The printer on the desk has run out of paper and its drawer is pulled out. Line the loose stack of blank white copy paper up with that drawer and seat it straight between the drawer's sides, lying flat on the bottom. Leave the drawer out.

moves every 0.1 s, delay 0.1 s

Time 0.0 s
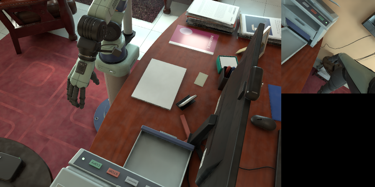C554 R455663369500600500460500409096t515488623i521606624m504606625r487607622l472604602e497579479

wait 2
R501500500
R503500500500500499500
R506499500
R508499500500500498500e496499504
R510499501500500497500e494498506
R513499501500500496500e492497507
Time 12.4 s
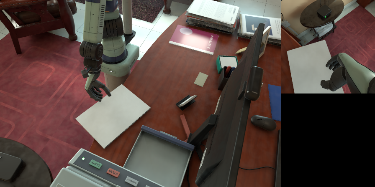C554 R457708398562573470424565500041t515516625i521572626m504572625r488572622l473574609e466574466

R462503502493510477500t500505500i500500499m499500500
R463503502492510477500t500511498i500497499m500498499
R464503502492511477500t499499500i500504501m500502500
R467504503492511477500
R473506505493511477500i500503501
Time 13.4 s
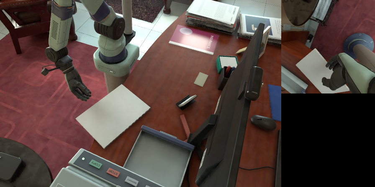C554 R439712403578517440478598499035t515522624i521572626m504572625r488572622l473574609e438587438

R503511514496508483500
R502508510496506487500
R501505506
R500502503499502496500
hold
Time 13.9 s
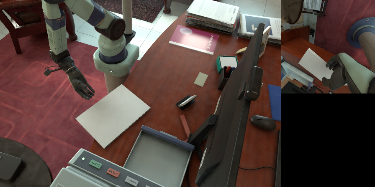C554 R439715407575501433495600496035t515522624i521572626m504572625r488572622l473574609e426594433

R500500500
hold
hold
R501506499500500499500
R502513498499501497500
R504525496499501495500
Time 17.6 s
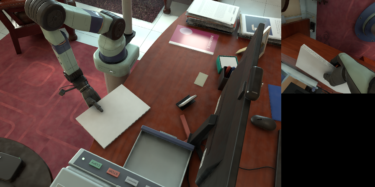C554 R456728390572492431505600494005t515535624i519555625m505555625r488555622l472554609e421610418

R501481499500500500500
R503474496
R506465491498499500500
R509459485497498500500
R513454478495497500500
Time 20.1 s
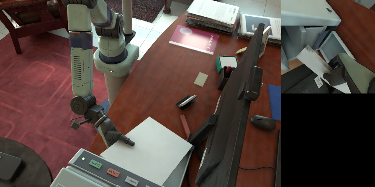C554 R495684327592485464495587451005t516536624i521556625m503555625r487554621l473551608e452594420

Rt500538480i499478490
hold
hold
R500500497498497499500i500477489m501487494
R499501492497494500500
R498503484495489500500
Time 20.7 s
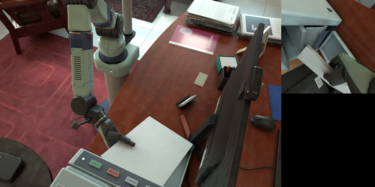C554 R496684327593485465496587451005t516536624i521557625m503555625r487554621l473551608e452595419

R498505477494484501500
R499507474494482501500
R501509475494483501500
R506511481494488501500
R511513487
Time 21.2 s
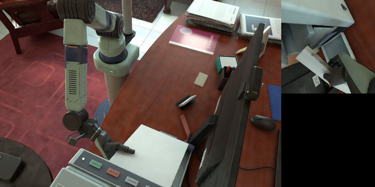C554 R496687319598485487505583444005t515535624i523556625m502555625r487554621l473551608e450606409

R513514493496498501500
R513515497497500502500
R510516500497502503500
R507517503498502503500
R505517506499502503500t500538479m503487493
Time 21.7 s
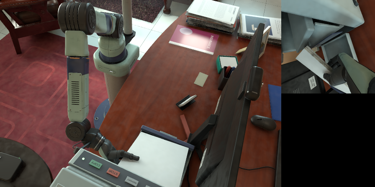C554 R500693316599488491504580440005t515535624i523556625m502555625r487554621l473551608e451609405

R504516507501502502500
R504514508503502501500
R504511508504501499500
R503508507504501499500
R502505505504500498500
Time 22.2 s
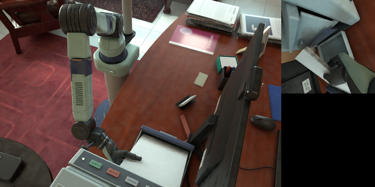C554 R502700319599492488500581442006t515535624i523556625m505555625r487554621l473551609e451610405

R501503502
hold
R501500500500500499500
hold
hold
hold
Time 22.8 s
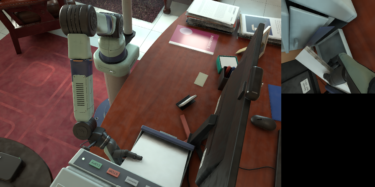C554 R502701320599492488500583444006t515535624i523556625m505555625r487554621l473551609e452610405

R500501500502501500500t498532485i497481491m500490495r501497499l501499500
R499503499504502501500t496525489i497485493m500492496
R499508497509504502500t496521492i499487495m500493497r501498500
R498511496513505503500t498517493i503489496l499500500
R498514495515507506500t497515494i500490496r501498500
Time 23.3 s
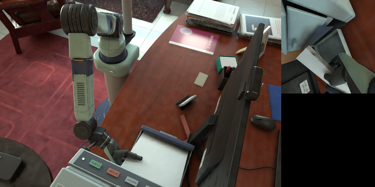C554 R502703319599494485497586449006t513535624i520556625m504556625r487555622l473551609e454610405

R498514495516508508500t497514495m500494497l499500500
R500511496516509512500t497513496i500491497m500494498
R500510497516509516500t498509497i500494498m500496498r500498499
R500506499514509518500t500503499i500498499m501499499r500499500l500499500
R500504500512509518500t500499500i500501500m500501500r500501500l500499499
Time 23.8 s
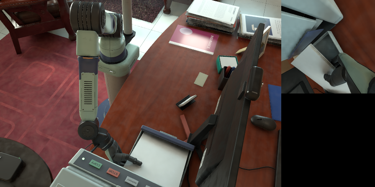C554 R501709317596513475479593469007t513534624i521556625m504556626r488555622l473554610e464606407

R499502502510509516500t500497500i500503500m500503500r500503500l500501499
R499500503508509515500t500499500i500501500m500501500r500501499l499499499
R499499504507510514500t500498500i500503500m500503500r500502499l499500499
R500497504507510514500t500495500i500506500m500507500r500508500l499504500
R501498504507509514500t501489500i500512500m500513500r500514499l498516499
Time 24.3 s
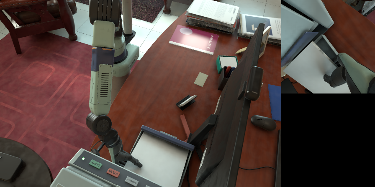C554 R500710317587536466457589484013t513532624i520559625m504559626r488558622l474560610e478602412

R501499504507509514500t501491500i500511500r500510499l498513499
R500499503507509513500r500508499l497512498
R500500502507509513500t501497500i500504500m500505500r500505500l500509498
R499500502507509512500t501496501i501505500m500508500r500506500l501509498
R498499502507509513500t501495501i501505500r500505500l502505500
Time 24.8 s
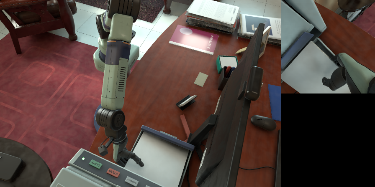C554 R500711318574554460441580498037t514522624i521575626m504572625r488573621l472579608e492602416

R497498503506509512500t500493500i500507499m500506500r500506500l500503501
R496497503506508512500m500505500r500505500e534510508
R496497503506507510500t500493500i500506500m500509500r500507500l500502501
R497497503506506508500i500504500m500509500r500507500l501500501
R497497503504505506500m500508499r500507500l501498501
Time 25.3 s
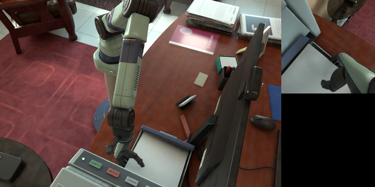C554 R498711319560568458430570512056t515513625i521586625m504580625r488580621l472587608e504606419

R496497503503503505500t500494500i500503500m499512500r499510500l500502501
R496498503502502504500m499512500r499509500
R497498502t500494499i500504500m499514499r500509500l500505499
R497498502t500495500i500504500m499512499r500509500
R496497502i499502500m500511499
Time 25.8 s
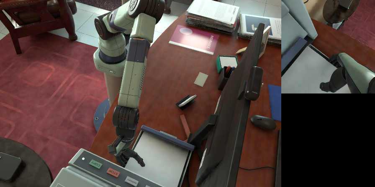C554 R497709319555572458426565517072t515505624i521593625m504591625r488590622l473591609e507607420

Rr500507499
R495498502t500496500i499501500m500510499r500509498l499503499
R494498502r500509498
R493497503t500493500i500505500m500513499r499514498l499506497
R489495504t501487498i500510499m499521498r499523496l500508496
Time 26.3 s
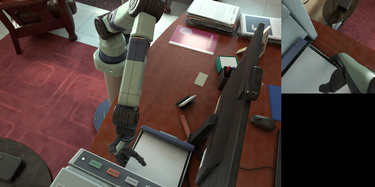C554 R497708320555572458427566517082t515500625i520597625m504596624r488594622l472595607e507606421

R485493506i500508500m499522498r500524495l500508496
R479490510i500503500m499523497r500524494
R480488512i501500500m500510498r500511497l499504498
R478479517m501493502r500494503l500502499
R474473523m501488503r500489504
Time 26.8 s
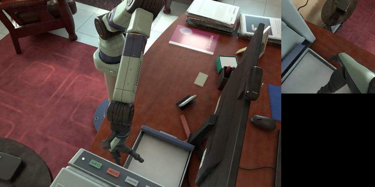C554 R491705323555573458426565517096t515488623i521604625m503619622r488618618l472604603e503601424

R472468530m500490502r500490503
R470465533i500503499m500495501
R470465534m500498500
R471467532
R476474527
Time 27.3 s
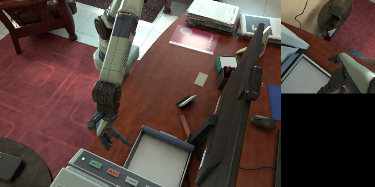C554 R479692335555573458426565517096t516487623i521605625m504607625r488607621l472604602e496590436

R483481520
R490489511
hold
hold
hold
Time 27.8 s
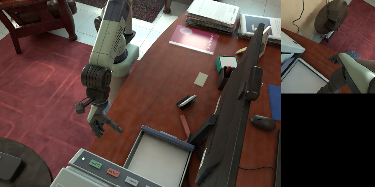C554 R474685341555573458426565517096t516487623i521605624m504607625r488607621l472604602e493586441

R500500500
hold
hold
hold
hold
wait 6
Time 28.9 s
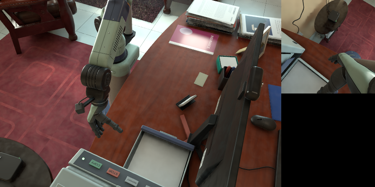C554 R474685341555573458426565517096t516487623i521605624m504607625r488607621l472604602e493586441

hold
hold
hold
hold
hold
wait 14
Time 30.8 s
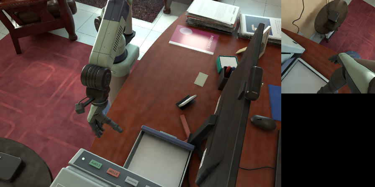C554 R474685341555573458426565517096t516487623i521605624m504607625r488607621l472604602e493586441

hold
hold
hold
hold
hold
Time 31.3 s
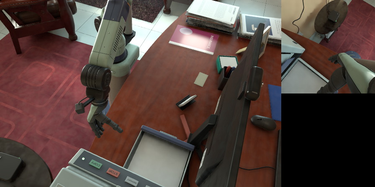C554 R474685341555573458426565517096t516487623i521605624m504607625r488607621l472604602e493586441

hold
hold
hold
hold
hold
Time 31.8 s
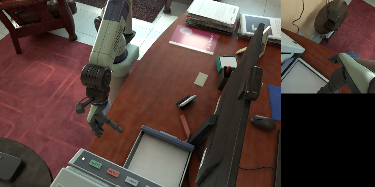C554 R474685341555573458426565517096t516487623i521605624m504607625r488607621l472604602e493586441

done
